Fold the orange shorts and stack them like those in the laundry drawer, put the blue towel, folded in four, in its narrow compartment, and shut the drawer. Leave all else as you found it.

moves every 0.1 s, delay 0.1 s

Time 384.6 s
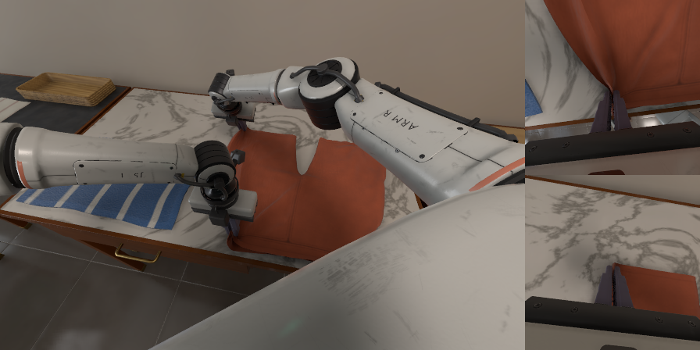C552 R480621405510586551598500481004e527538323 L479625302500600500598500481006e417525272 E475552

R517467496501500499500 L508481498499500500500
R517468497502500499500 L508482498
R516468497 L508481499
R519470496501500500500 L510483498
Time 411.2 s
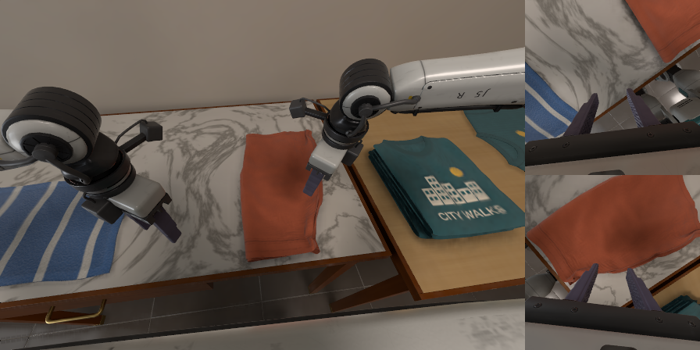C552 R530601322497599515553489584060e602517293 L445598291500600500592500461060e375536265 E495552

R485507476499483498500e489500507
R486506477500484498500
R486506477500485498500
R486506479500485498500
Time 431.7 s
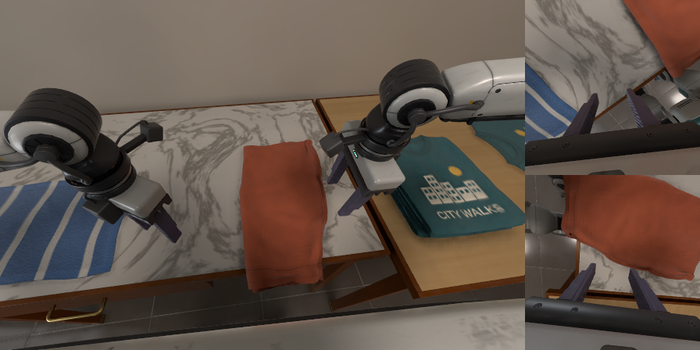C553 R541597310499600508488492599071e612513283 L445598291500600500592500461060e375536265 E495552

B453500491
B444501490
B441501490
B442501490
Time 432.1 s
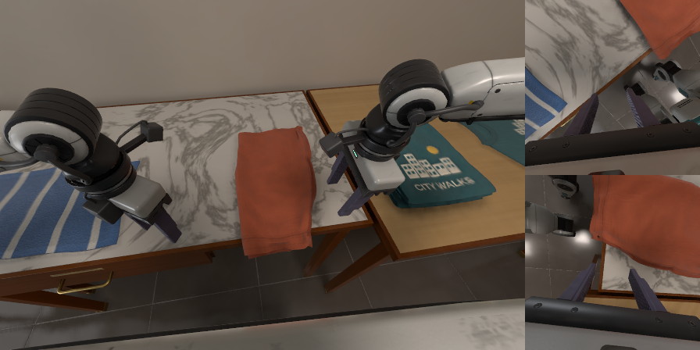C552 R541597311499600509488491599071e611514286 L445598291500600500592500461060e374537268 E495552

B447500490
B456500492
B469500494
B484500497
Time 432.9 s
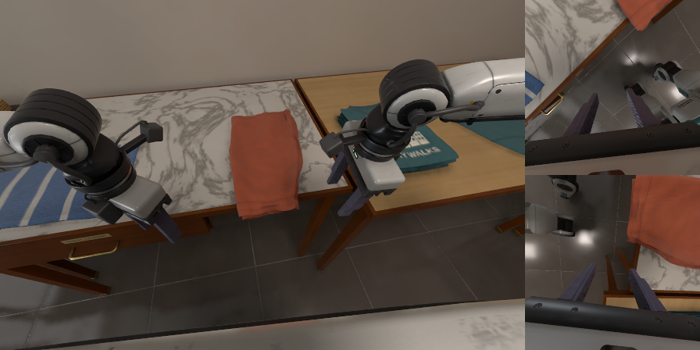C553 R541597311499600509488491599071e612514282 L445598291500600500592500461060e375537265 E495552

hold
hold
hold
R500502500 L500502500
R500509500e500509500 L500509500e500509500
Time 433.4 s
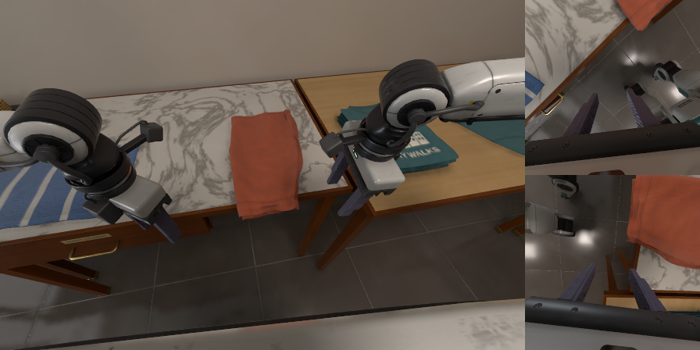C552 R541597311499600509488491599071e612514283 L445598291500600500592500461060e375537265 E495552

R500517500e500518500 L500517500e500518500
R500522500e500522500 L500523500e500522500
R500522500e500521500 L500523500e500521500
R500520500e500520500 L500520500e500520500
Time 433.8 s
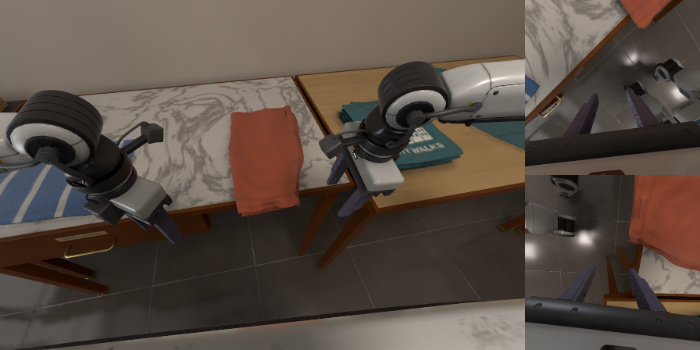C552 R541598311499600509488491599071e612514283 L445599291500600500592500461060e375537265 E495552

R500513500e500515499 L500512500e500515500
hold
L500500500
hold
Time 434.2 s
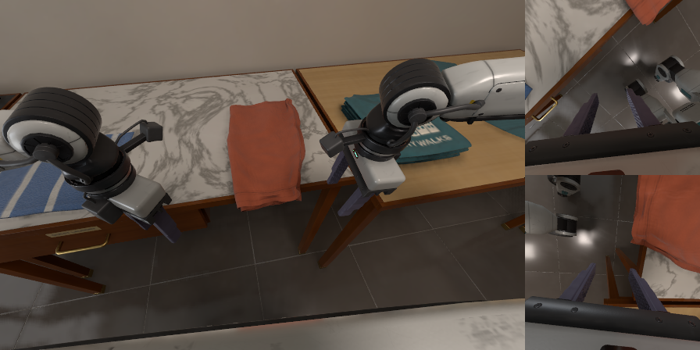C552 R541597311499600509488491599071e612513283 L445598291500600500592500461060e375536265 E495552

hold
R500501500
R499501501501500501500 L502501501501502500500
R496502502503499503500 L508502505505507501500
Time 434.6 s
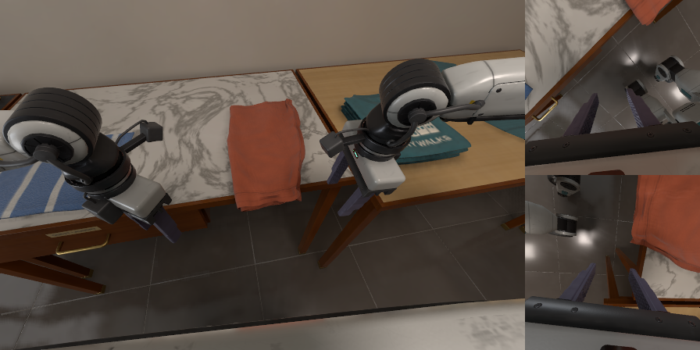C552 R541597311498600509488491599071e612513283 L445598291500600500592500461060e375537265 E495552

R494504503505498505500 L513503508508511501500
R493504503506497505500 L514503509509513501500
R493503504506497505500 L514503508509513501503
R492503504505498505500 L514503508509512501500
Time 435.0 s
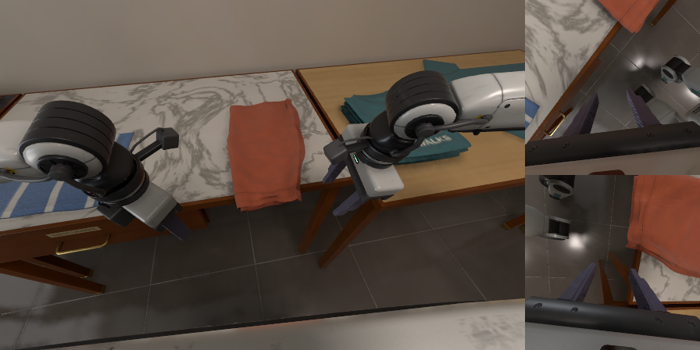C552 R538599312492598516485483597071e614515281 L451599294500599512584507446060e377537269 E495552

R493504503505498506500 L514503509509512501500
R493504503506498506500 L514503509509513501500
R493503504506498505500 L515503509509513501500
R493503504505497505500 L515502509509513501500
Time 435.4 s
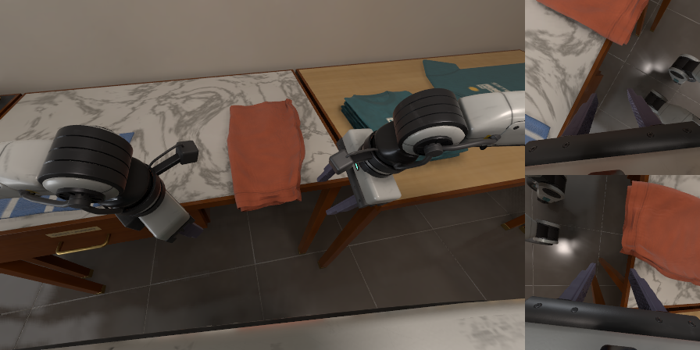C552 R535600314483596524484473595071e617518278 L457601298501597525572516433063e381539272 E495552

R493503504505497505500 L515503509509513501500
R493503503506498506500 L515503508509512501500
R492503503506498506500 L515502508509512501503
R493503503506498505500 L515502509509513501500
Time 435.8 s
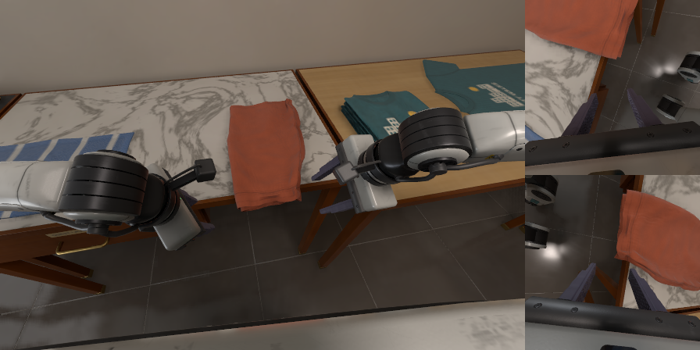C552 R532601315474592531484464592071e620521276 L463602302506593537558527423063e384540276 E495552

R493502503506498505500 L515502508509513501504
R493502504505498505500 L515502508509513501500e506501504
R493503504505497506500 L516502508510512501505
R493503503506497506500 L516502508510512501500
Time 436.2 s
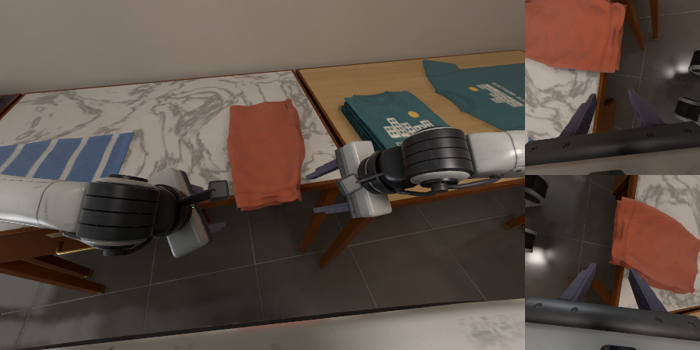C552 R529602317467586537483455588071e622525274 L470603306512587548542539418068e387542278 E495552

R493502502506498505500 L516502507509513501500
R493502503506498505500 L515502508509513501500
R493503504505498505500 L515502508509513501500
R493503503505498506500 L516502508509513501503
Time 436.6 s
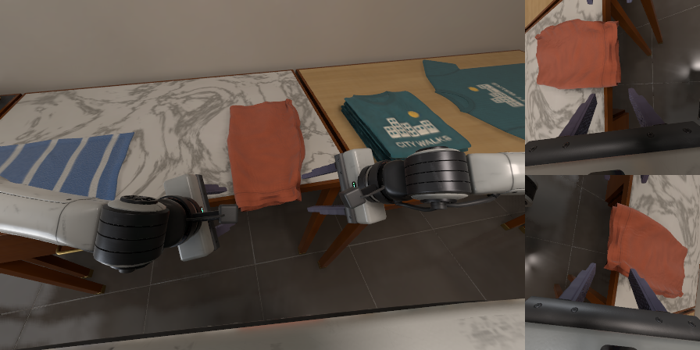C552 R526604318459580544484446583071e624528271 L477604309521580557525552418068e388544279 E495552

R494502503505498505500 L513501506507510501500
R497501501 L507501503504505501500
L502500501501502500500
hold
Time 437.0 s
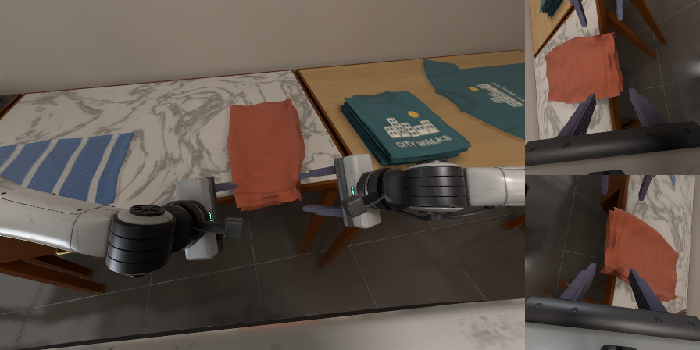C552 R524604319453575547485441580071e625531269 L482604311527575560514559420071e389545279 E495552

hold
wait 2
L500500501
hold
hold
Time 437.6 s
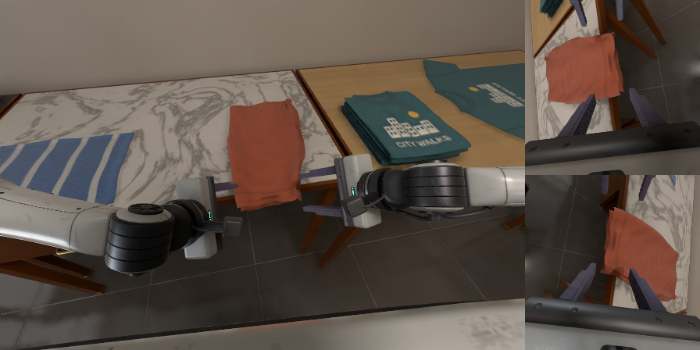C552 R524604319454575547485442580071e625531269 L481604311527575560514559420071e389545279 E495552

hold
R498505501506501500503 L501506502505499502503
R497510502510501500500 L502510503510498504500
R497507501507501500500e499516501 L503507502
R499501501503501500500e502517495 L501502501
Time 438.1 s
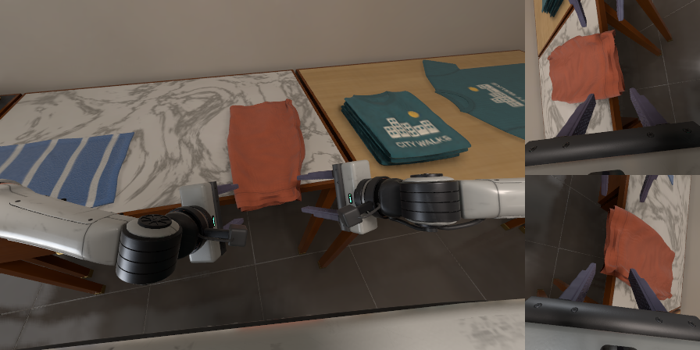C552 R523607319454572552486436575073e625535270 L482606312524571566514565425074e392549281 E495552

Re504518491 L499500500501499500500
Re503516491
Re503514492 L500500500500500500500
Re502515492
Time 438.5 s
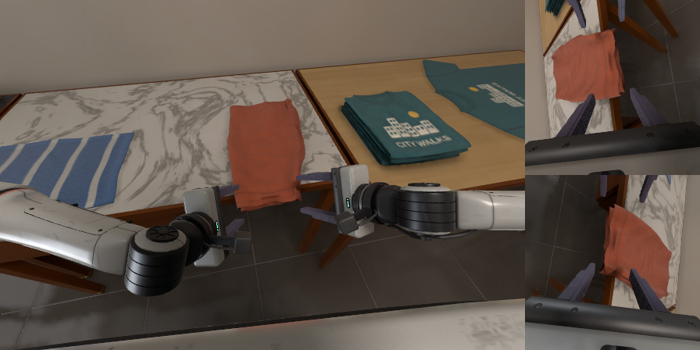C552 R523607320454570555487434574074e625542267 L482607312523570568514567427074e393550281 E495552

Re502516491 L500500500
Re502515491
Re501516491
Re500516492
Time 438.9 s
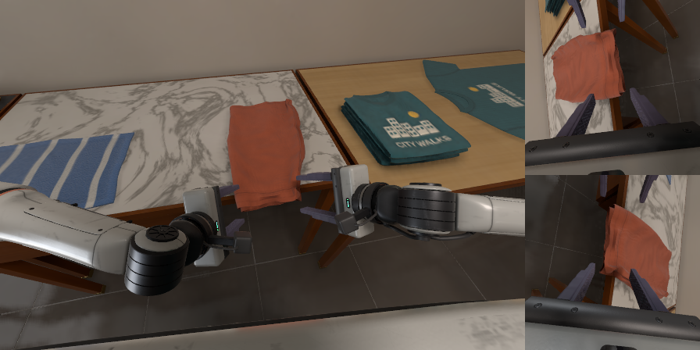C552 R523607320455570555486434574074e626549264 L482607312523570568514566427074e393550281 E495552

Re499516492
Re499516491
Re498517491
Re498518490
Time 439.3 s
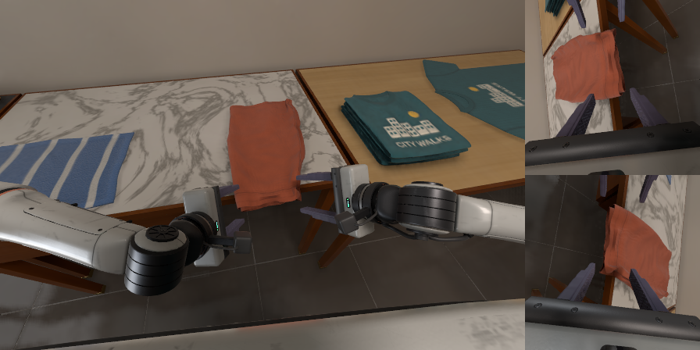C552 R523607320454570555487434574074e625556260 L482607312523570568514566427074e393550281 E495552

Re497519489
Re496520489
Re494522488
Re492524487
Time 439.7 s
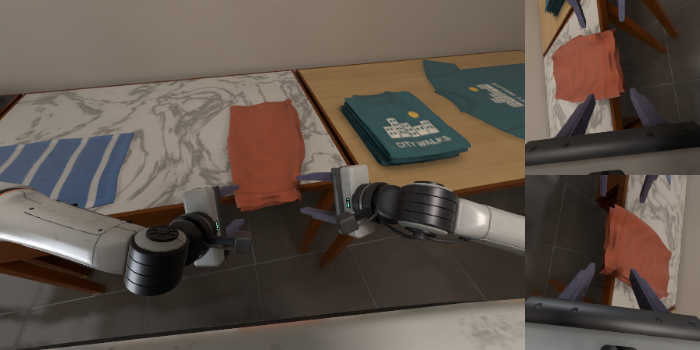C552 R523607320454570555486434574074e624564256 L482607312523570568514566426074e393550281 E495552

Re491525486
Re489526485
Re486528484
R500500500500500500500e483529483
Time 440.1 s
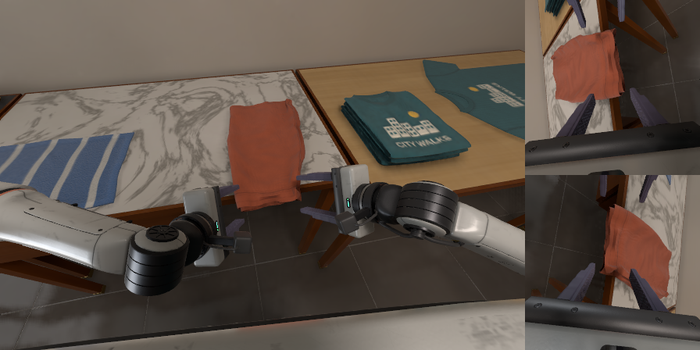C552 R523607320454570555486434574074e620574250 L482607312523570568514566426074e393550281 E495552

Re480530483
Re476530483
R499501500501500500504e474529482 L502500500500500500503e504491506
R499504501504501500500e481519481 L506503499502500500500e523462523
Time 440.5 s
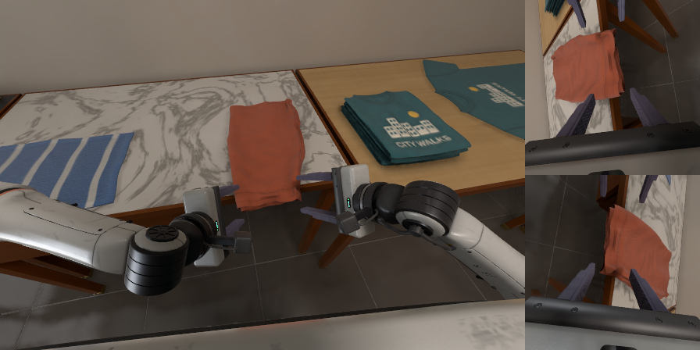C552 R523607320454570554486434574074e611587242 L482607312523570568514566426074e393550281 E495552

R499506502506502500500 L506507499505499502500e550432538
R498507502508502500503 L501508502507498503503e576418535
R497507501508502500500 L496508505508497504500e579438522
R495506501508501500500e489509475 L496507505507497504500e563470510
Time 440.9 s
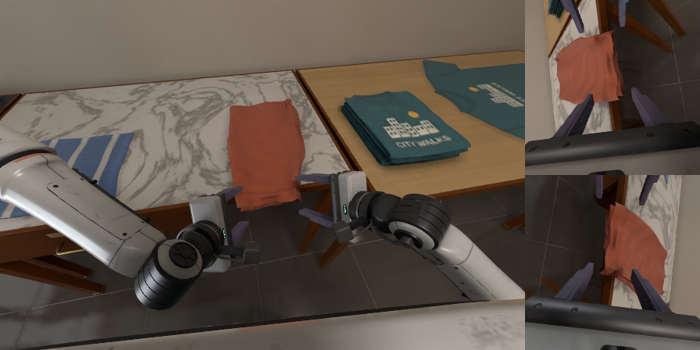C552 R523609320455566561488428569080e606592234 L484609312522565573513572432080e413526293 E495552

R494505502509501501500e461523457 L499507503507498503500e546495506
R496506502509501501504e429532439 L501508502507498503504e536508504
R499508501508502500500e412525436 L502508502507498503500e531515503
R500509501508502499500e427509450 L502507502507498503500e527518502
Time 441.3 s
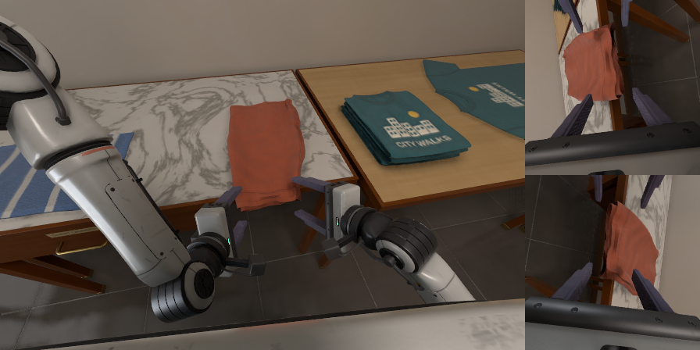C552 R520612321455557569489420559084e590601216 L483612314516557580512580441084e435520297 E495552

R499509503507502499497e456500471 L502508503506498503497e521516501
R497506506 L502507507e511507500
R495505509501501500495 L501506510501500501495e504499500
R494505511 L501506512500500500500e501497500
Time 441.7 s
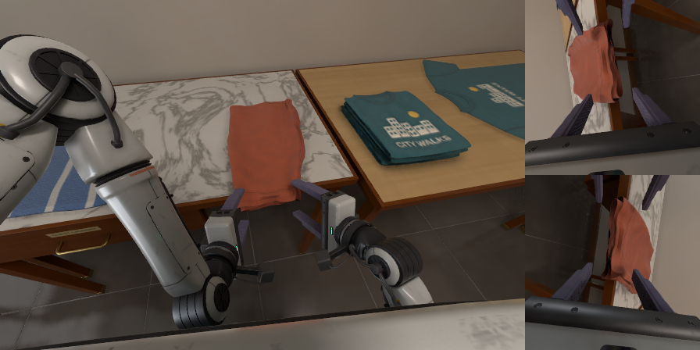C552 R520615322458551575490415552083e569604203 L484615316512551585510585448084e444526297 E495552

R495506511500500500497 L502505512500500500493e501497500
R495505510e492504510 L502505511e502497500
R496504508500500500485e491504507 L501504509500500500486e501498500
Re494502504
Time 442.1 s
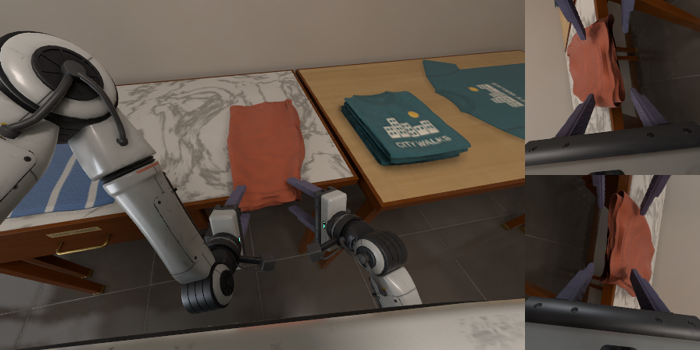C552 R518618327458551575490415552076e566605207 L485618321512550586510585448075e445525297 E495552

R500498501500500500486 L500498501500500500485
R500497500
R500497500500500500490 L500498500500500500490
R500498500500500500490 L500498500500500500490
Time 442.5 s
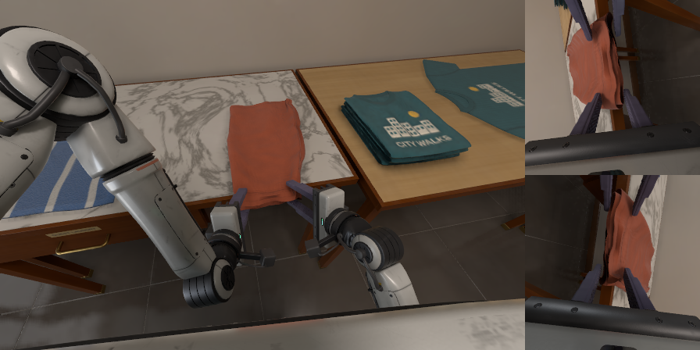C552 R517617328458551575490415552047e564606208 L485617322512550586510585448046e445524297 E495552

R500498500500500500490e496500500 L500497500500500500490
R500498500500500500490e495500500 L500498500500500500490
R500498500500500500490e497500501 L500499500500500500490
Re499500501 L500499500
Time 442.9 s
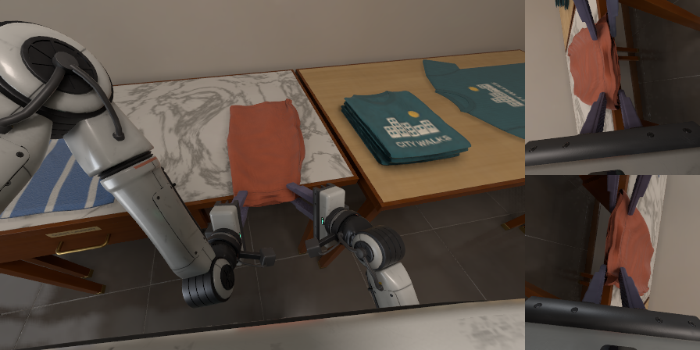C552 R517617328458551575490415552028e563606208 L485617322512550586510585448027e445523297 E495552

hold
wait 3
R500500500500500500491 L500500500500500500492
R500500500500500500491 L500500500500500500492
R500500500500500500491 L500500500500500500492
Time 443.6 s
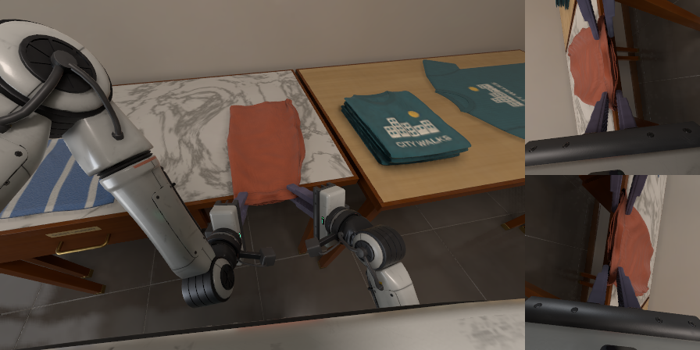C552 R518616328458551575490415552018e563606208 L485616322512550586510585449017e445523297 E495552

hold
R500501500500500500495
R500501500499500500495 L500502499499500500495
R500501500499500500495
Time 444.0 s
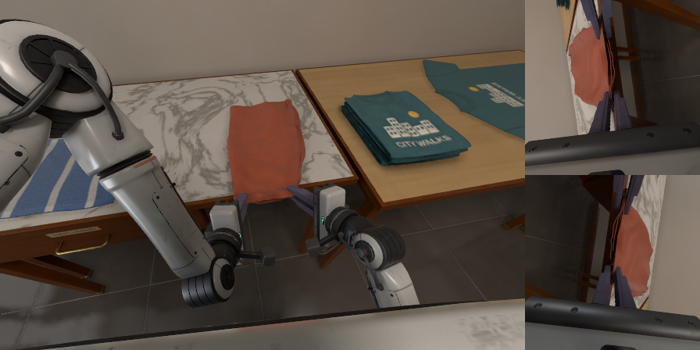C552 R517616328458550575490415551010e563606208 L485616322512550586510586449006e445523297 E495552

R500501500
hold
hold
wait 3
R500499500498498501500 L499500499497500499500
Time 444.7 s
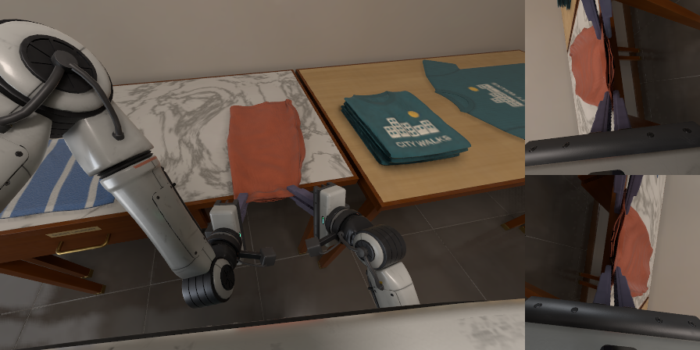C552 R517616328458550575491415552007e563606208 L485616322512549586510586449006e445523297 E495552

R501495500497495502500 L499497498495500499500
R501493500496494502500 L499495498495501500500
R501491500496494503500 L499492499495501500500
R501488500494496502500 L499489500494500498500
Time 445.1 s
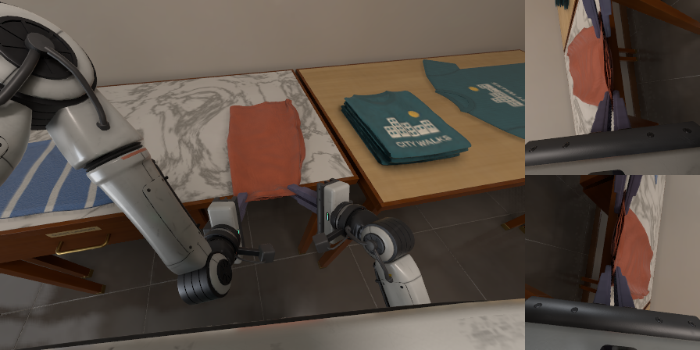C552 R518614328452552571490417554007e567607213 L485614322513553584510583445005e442519296 E495552

R500485500491498500500 L499486500491500497500
R500484500489499498500 L499485500490501497500
R500484500489499498500 L500484500490502497500e470472489
R501485500489499499500 L500484500489502497500e466479487
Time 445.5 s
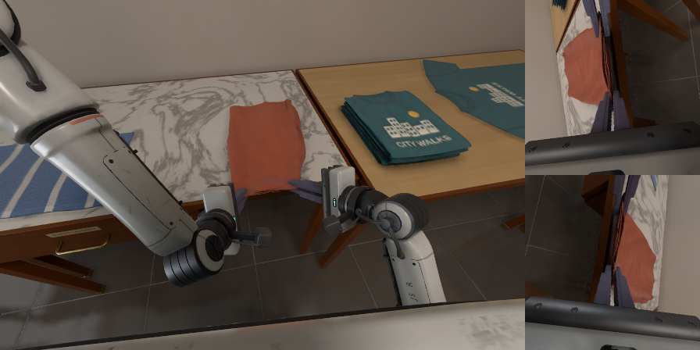C552 R518608328449560562488424564007e569608225 L485609322515563576512576436005e433508294 E495552

R501485500489499499500 L500484500489501497500e462485487
R500482500490499498500e502494543 L500482499490501498500e465488487
R500478499491500498500e509490545 L499479499492500498500e470488486
R501477499492501498500e513486545 L499477500492500498500e474487484
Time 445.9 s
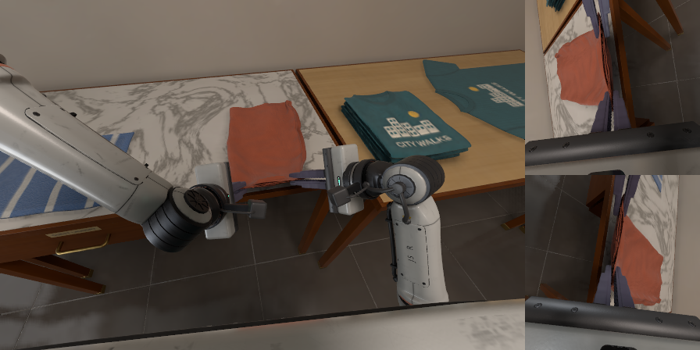C552 R518601328449569551486435574007e569608243 L485602322519573566513564424005e418501288 E495552

R501478499492500497500e512484545 L500477499492500498500
R501478500492500497500e510480544 L500477500492500498500
R500477500491500498500e508478542 L500477500492500498500
R500477499491500498500e507476540 L500477499491501498500
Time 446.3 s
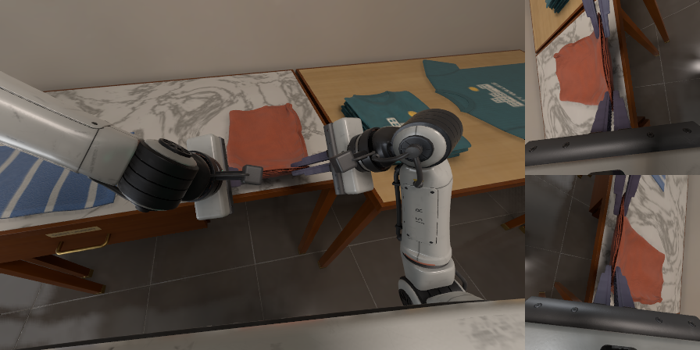C552 R518591328453577543484445582007e574601263 L485591321522580557515555418005e410493281 E495552

R500477499492500498500e516470538 L499477499491500498500
R500477499492501498500e524464536 L499477499492500498500
R501477499492501498500e524461532 L500477498492500498500
R501477496493500498500e520463527 L501477496493500499500
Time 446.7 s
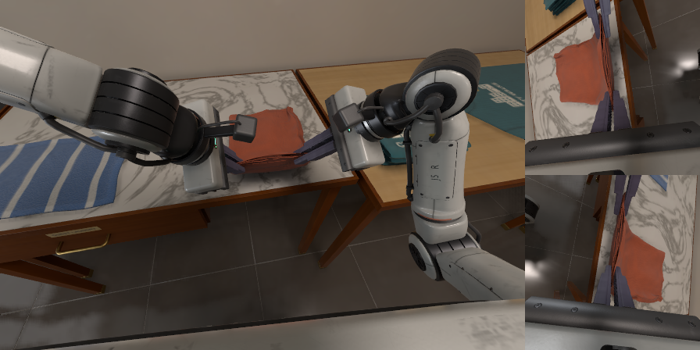C552 R518581327456583534483455588007e580588279 L485581321524585546516544411005e406485273 E495552

R501476494495500498500e516465522 L501476494495500499500
R501475493496500499500e513465519 L501475493496500499500
R501475493496500499500e512467516 L500475493496500499500
R501476493496500499500e511467514 L500476493496500500500
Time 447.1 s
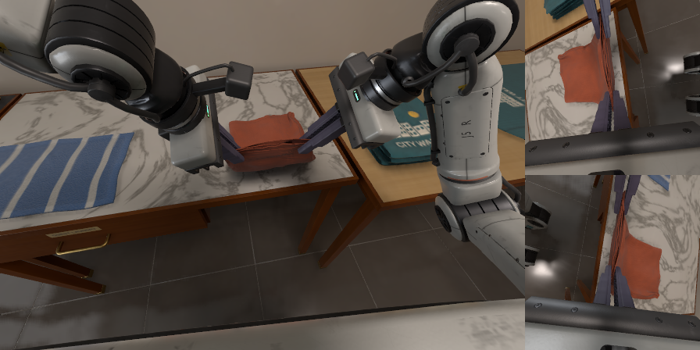C552 R518570325459587527483463591007e588572289 L485571319526588539517536408005e403482268 E495552

R501475493496500498500e507467514 L501476493496500500500
R501475493496500498500e506467512 L501475493496500499500
R501475493496500499500e507467509 L501475493496500499500
R501475493496500499500e505468508 L501475493496500499500
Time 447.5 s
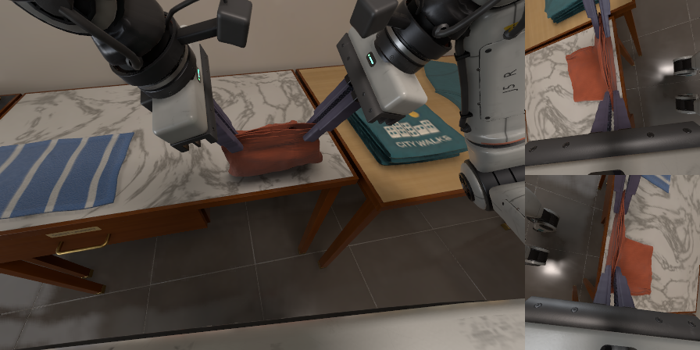C552 R519560322461589523482469593007e591558295 L486560316527590534517531406005e400481265 E495552

R501475493496500499500e503468507 L501476493496500500500
R500475494496500498500e503469506 L500475493496500500500
R500477494496500499500e502471504 L500477494496500499500
R500486496e500483502 L500485496
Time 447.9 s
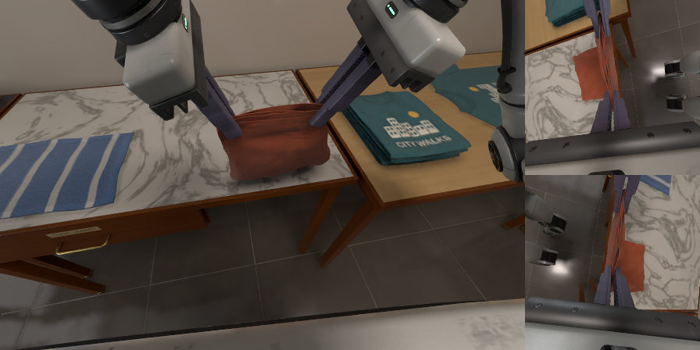C552 R520549320464591518482474595007e593543298 L486549313528592529517525405005e400479263 E495552

R500495498499499500500e501494500
L500500500
hold
hold
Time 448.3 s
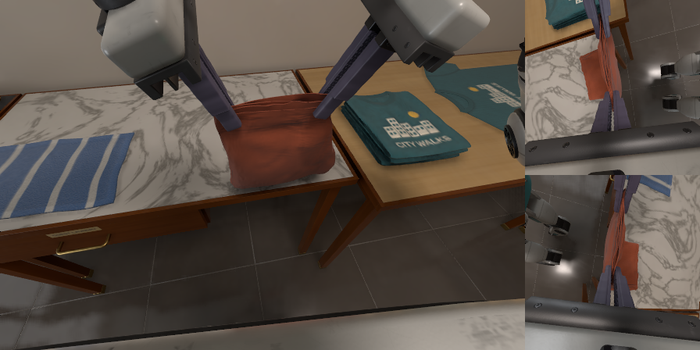C552 R520545318464592516482476595007e593539299 L487545312529592527518523404005e399479262 E495552

hold
hold
hold
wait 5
R498499497499501498500e500493501 L499501499500501498500
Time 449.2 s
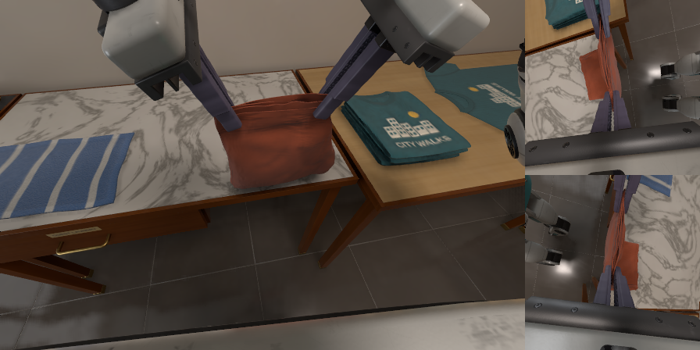C552 R520545318464592516482476595007e593539299 L487545312528592527518523404005e399479262 E495552

R498498494499503496500e498485502 L499502498500503497500
R498496493499503495500e499484502 L499502497499504496500
R499496492499503496500e499484502 L500501497499504495500
R499496492499503496500e498484501 L500501497500503495500
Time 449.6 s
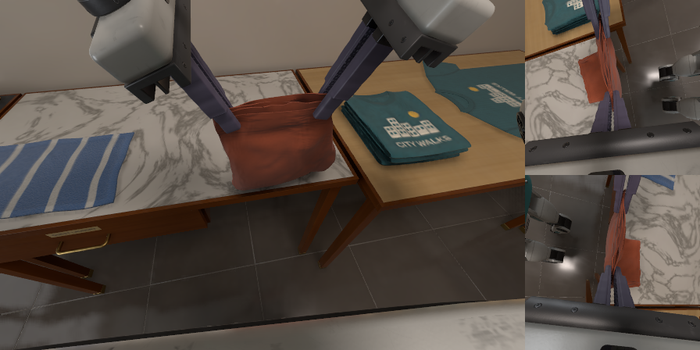C552 R519544316470594517485478596007e593534299 L486545311534591526515522403005e396481262 E495552

R499495492500504496500e499482500 L500501496500503496500
R499495492499504496500e498482500 L500501496500504496500
R500496493499503496500e497484500 L500501497499504496500
R500497495499502497500e499490500 L500500498499502497500
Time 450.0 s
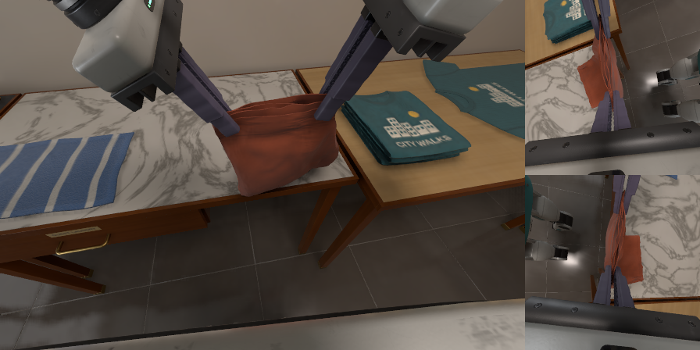C552 R519542313477596518489479597007e592527299 L486546310541588524511521403005e391485261 E495552

hold
hold
hold
hold
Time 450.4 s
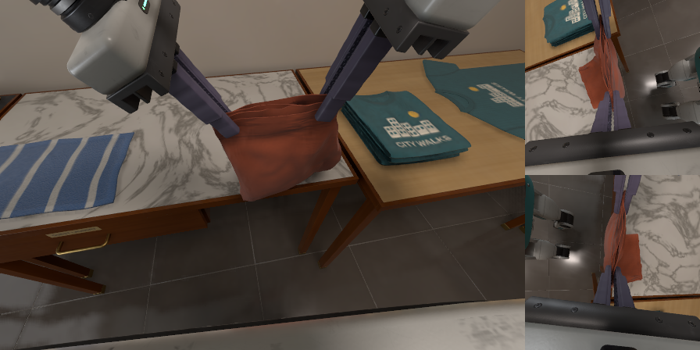C552 R519542312479596518490480597007e592524299 L486546309543587523510520403005e390487261 E495552

hold
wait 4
R498501503500499502500 L499499501500499502500
R497503505500498504500e508502496 L497499503499498504500
R497504506499498505500e511500494 L496499504499498505500
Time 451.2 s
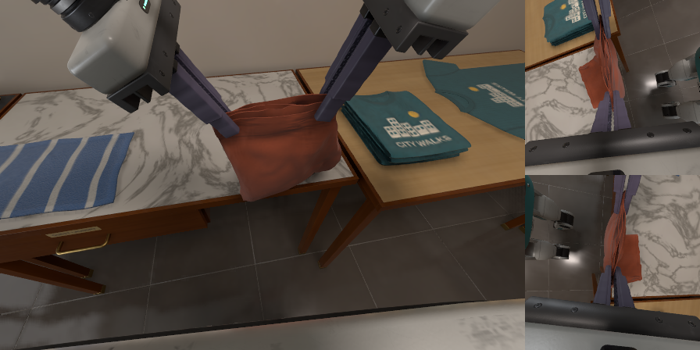C552 R519542312477596517489480597007e592524299 L486546310542588523511521403005e391486261 E495552

R496504506499498505500e510503495 L496499504499498505500
R495504506499498505500e507503496 L496498503500498504500
R496504507499498505500e509503495 L496498503500498504500
R496503507500498505500e509503495 L496498504499497505500
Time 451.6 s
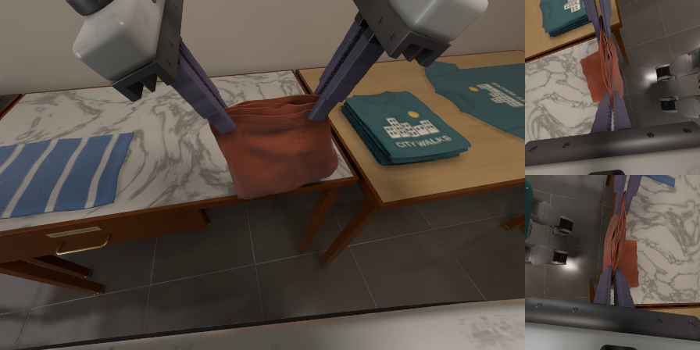C552 R517544315470594516488480597007e597526297 L485545311535591523512520403005e394483262 E495552

R496503506500498505500e509504495 L496498504499497505500
R496504506499497505500e507505496 L496498503499498505500
R496504506499497505500 L496498503499498505500
R496503506499498505500 L496498504500498505500
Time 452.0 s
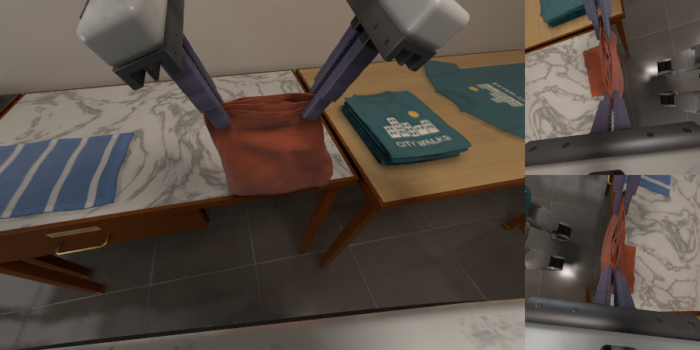C552 R515545318463592514485479597007e600527295 L483545313527593524515520403005e398481263 E495552

R496503505500498504500 L496498503500498504500
R497502503 L497499502
R499501501500500501500
hold
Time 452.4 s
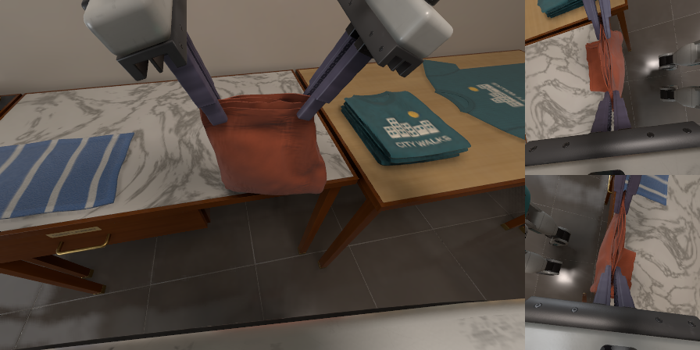C552 R514547320457590513484479596007e601530295 L481544314521595524516521404005e400479263 E495552

R501499500
hold
hold
hold
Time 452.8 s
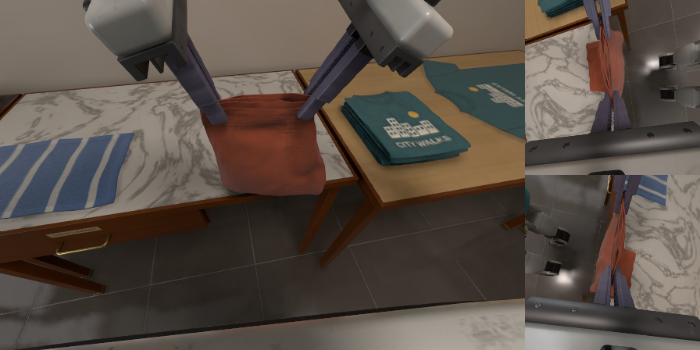C552 R514547320457589513484479596007e602530294 L481544314521595524516521404005e400479263 E495552

R500499500
hold
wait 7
R499505502499500499500 L499506503499500499500
R498511504499501497500 L498512506499501498500
